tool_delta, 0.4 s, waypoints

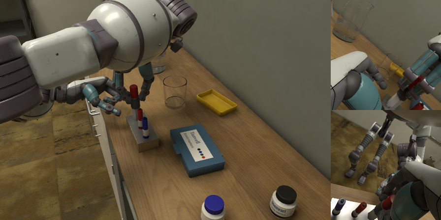R -97 435 684, -1 100 2, -100 -1 -2, 17, tips 22 40 153, 34 77 155, 8 76 154. L -143 482 703, 82 38 -43, -46 -1 -89, 27, tips 22 -25 153, 22 -90 154, 8 -54 93. Base. Camera 556, -1 58 81, 100 2 0

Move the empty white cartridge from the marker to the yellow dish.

R500501501500503418485t501515496i499492498m500493497 L500501500500500500499t500500500i500499500m500500500 B500500500
